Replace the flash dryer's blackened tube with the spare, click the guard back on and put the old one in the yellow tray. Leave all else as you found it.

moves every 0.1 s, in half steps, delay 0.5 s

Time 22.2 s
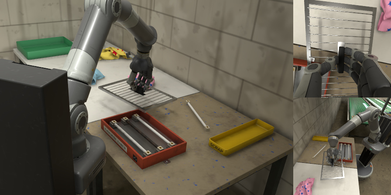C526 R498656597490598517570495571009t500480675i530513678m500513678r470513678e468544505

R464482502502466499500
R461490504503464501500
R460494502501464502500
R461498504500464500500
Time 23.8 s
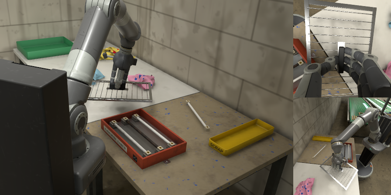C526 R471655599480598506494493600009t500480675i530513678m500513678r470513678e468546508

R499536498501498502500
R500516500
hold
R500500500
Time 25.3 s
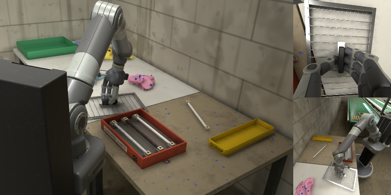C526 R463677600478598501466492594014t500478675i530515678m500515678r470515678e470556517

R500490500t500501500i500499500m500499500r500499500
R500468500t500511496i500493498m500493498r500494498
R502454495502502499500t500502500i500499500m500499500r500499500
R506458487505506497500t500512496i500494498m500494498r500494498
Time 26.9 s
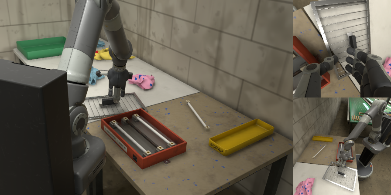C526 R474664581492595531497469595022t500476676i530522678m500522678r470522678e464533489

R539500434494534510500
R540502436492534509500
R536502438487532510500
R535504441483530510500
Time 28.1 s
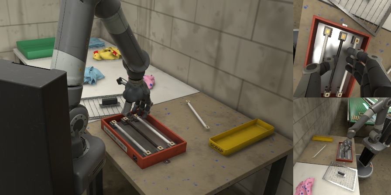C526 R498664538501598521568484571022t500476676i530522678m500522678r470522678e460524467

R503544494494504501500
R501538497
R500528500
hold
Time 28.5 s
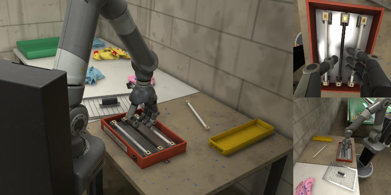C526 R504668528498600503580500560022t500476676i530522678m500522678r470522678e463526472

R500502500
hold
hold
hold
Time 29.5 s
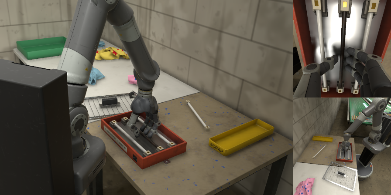C526 R506677526498600498582503557022t500476676i530522678m500522678r470522678e468530481

Rt500499500i500499500m500499500r500495500
Rt500499499m500500499r500495500
Rt500506498i500497499m500496499r500499500
Rt500516494i500492497m500492497r500496497
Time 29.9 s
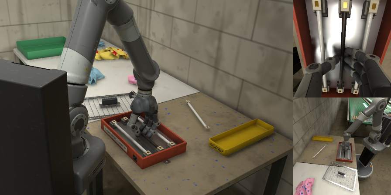C526 R505677526498600498582503557012t500481676i530517678m500516678r470518678e468530481

Rt500524490i500488496m500488496r500491496
Rt500524489i500487495m500487495r500489495
R501498502m500486494r500488495
R501494502i500486494
R500490500
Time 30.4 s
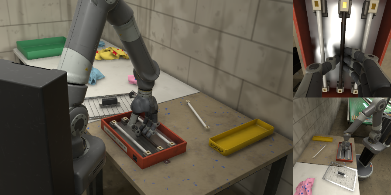C526 R505677526498600498582503557008t500482676i530514678m500514678r470514678e468530481

R500488500
R500484500
R500480500
R500476500
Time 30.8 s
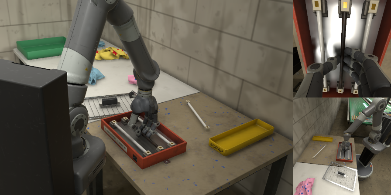C526 R505677526498600498582503557006t500485675i530514678m500514678r470514678e468530481

R500472500
R500476500
R500482500
R500490500
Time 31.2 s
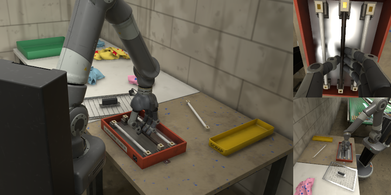C526 R505674527498600498582503557006t500485675i530514678m500514678r470514678e467529479

hold
hold
R517486509500504500500
R535474521500510500500
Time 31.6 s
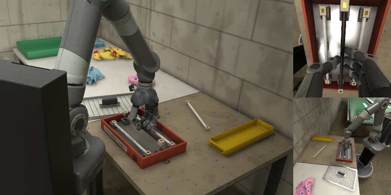C526 R505669526498600499582503557006t500485675i530514678m500514678r470514678e464527476

R559476535500518500500
R575482547500522500500
R582490552500524500500
R584496551500524500500
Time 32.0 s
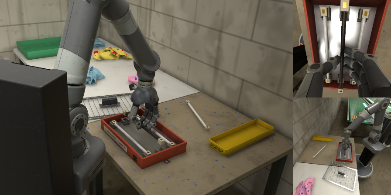C526 R506668527498600498582503557006t500485676i530514678m500514678r470514678e464527475

R586502550500524500500
R584508551502524499500
R582516552502524499500
R581524550501524497500
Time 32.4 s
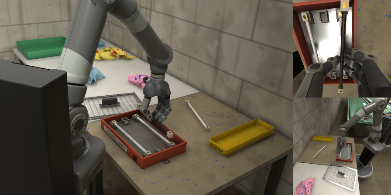C526 R520663535497600499589503545006t500485675i530514678m500514678r470514678e468530480

R577540546501524497500
R569550541502520499500
R546556529502512499500
R524558514501508497500
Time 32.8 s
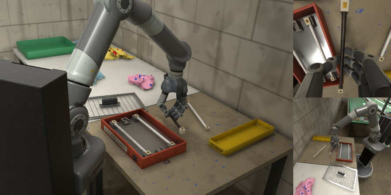C526 R539664547497600499596504527006t500485675i530514678m500514678r470514678e478539491

R507546505
R501530502
R499514498
R499504498
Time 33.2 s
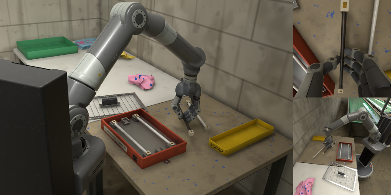C526 R555673557496600499599504511006t500485675i530514678m500514678r470514678e490553503

hold
hold
Rt500511496i500493498m500493498r500494498
R500500500t500501500i500499500m500499500r500499500
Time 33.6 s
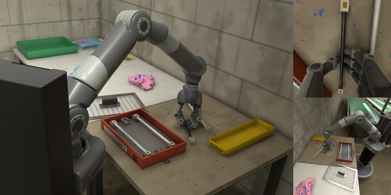C526 R557682558497600499600503508006t500485676i530513678m500514678r470514678e494559507

Rt500499500i500502500m500502500r500502500
R500500500t500498500i500503500m500503500r500503500
Rt500497499i500504500m500504500r500504500
Rt500494499i500507500m500506500r500505500
Ri500507500
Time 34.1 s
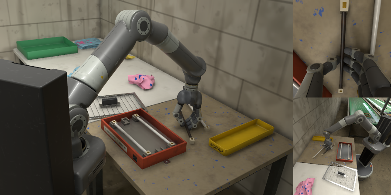C526 R557682558498600499600502508006t500484676i530514678m500514678r470515678e494559507

Rt500496500i500504500
R500492500
R500472500502500499500
R503456505505498497500
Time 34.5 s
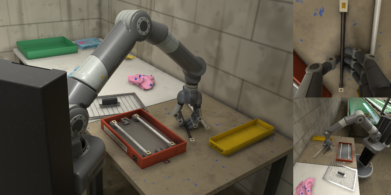C526 R557682558498600499600503509012t500481676i530517678m500517678r470518678e494559507

R507456512512498489500
R515468522518496483500
R520474530520494479500
R528478542520494479500
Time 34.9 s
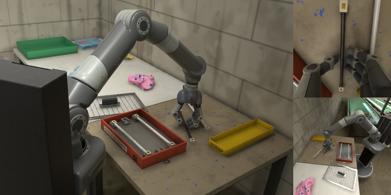C526 R557681558498600499600502509021t500477676i530521678m500521678r470521678e493559507

R537480562514492485500
R543486568505492493500
R538496559495492503500
R532498548487492510500
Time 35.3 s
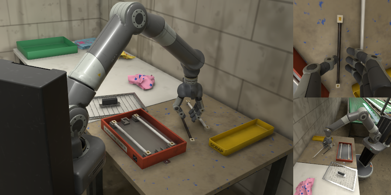C526 R560672562507599510599492511021t500477676i530521678m500521678r470521678e490552502

R527500540485494513500
R522504531485496513500
R516508523485498513500
R513510518486498512500
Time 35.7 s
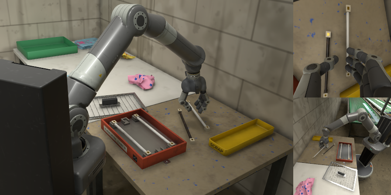C526 R568668575515597518597482516021t500477676i530521678m500521678r470521678e491554504

R511514515490498510500
R507510508
R501502502499500503500
hold
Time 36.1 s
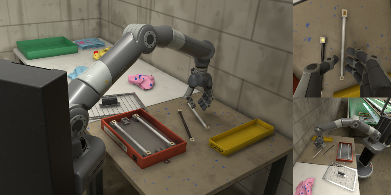C526 R573669582504600506598495521021t500477676i530521678m500521678r470521678e499572512

hold
hold
hold
R499520503
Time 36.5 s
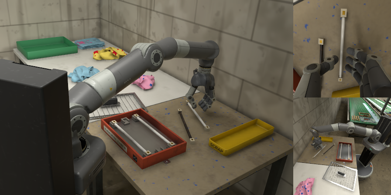C526 R575671585498600499597502522021t500477676i530521678m500521678r470521678e506590517

R498540504
R498546504
R498540501
R500534500
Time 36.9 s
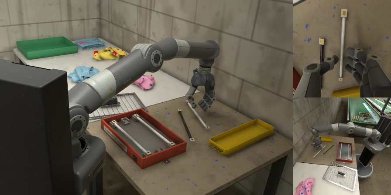C526 R575671585497600500597503522021t500477676i530521678m500521678r470521678e506591517

R500524500
R500512500
hold
hold
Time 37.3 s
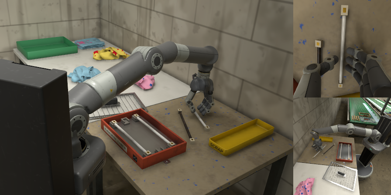C526 R574679585497600499597503522021t500477676i530521678m500521678r470521678e507593517

hold
hold
Rt500504501i500496501m500496501r500496501
R498508501t500504500
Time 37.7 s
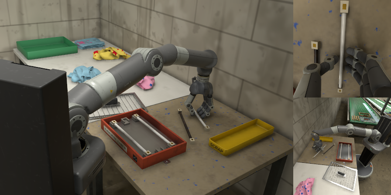C526 R575682585498600500597502522020t500477676i530521678m500521678r470521678e507595518

Rt500505500i500496500m500496500r500496500
Rt500506500i500494500m500494500r500494500
Ri500494500m500494500
Rt500505500i500495500r500495500
Rt500501500i500498500m500499500r500499500
Rt500509496i500496498m500496498r500496498
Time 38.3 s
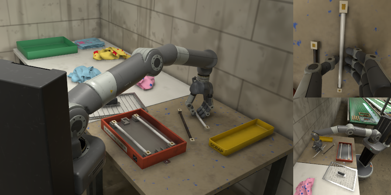C526 R575682586498600500597502522015t500479676i530518678m500518678r470518678e507595518

Rt500518492i500491496m500491496r500491496
Rt500524488i500487495m500487495r500487495
R497504499i500488495m500488495r500488495
R494484497
R489462493500498500500i500488495m500488495
R477452481500496500500
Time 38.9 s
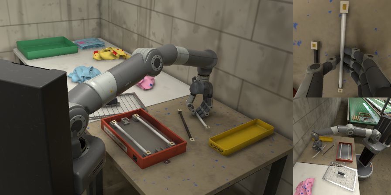C526 R575682586498600500597502522007t500483676i530514678m500514678r470514678e507595518

R463458468500494500500
R456464463501494502500
R447468454501492502500
R437472446501490502500
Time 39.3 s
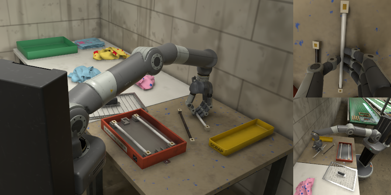C526 R574680585497600500597503522005t500485675i530513678m500513678r470513678e507594518

R430472441501488502500
R426476434500488500500
R423480433501488502500
R420482433501488502500
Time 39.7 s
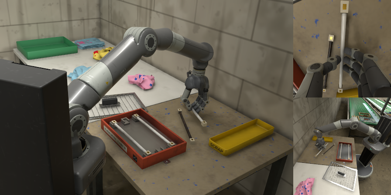C526 R566671578497600501596502527005t500485675i530513678m500513678r470513678e500575514

R420484433499488503500
R420486433499488503500
R422490432499488503500
R422492432501488502500
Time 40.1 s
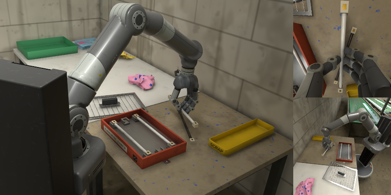C526 R550666565497600502593502535005t500485675i530513678m500513678r470513678e489554504

R423496433501488502500
R422500432499486503500
R425508437499488503500
R430516441501490502500
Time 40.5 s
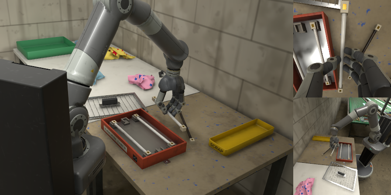C526 R532662550497600503590502544005t500485675i530513678m500513678r470513678e478539491

R451526459501492502500
R476534479
R494528494
R500510500498500501500
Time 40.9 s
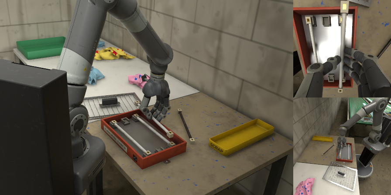C526 R514662535496600504585501553005t500485675i530513678m500513678r470513678e468529478

hold
hold
hold
R500512500502500499500
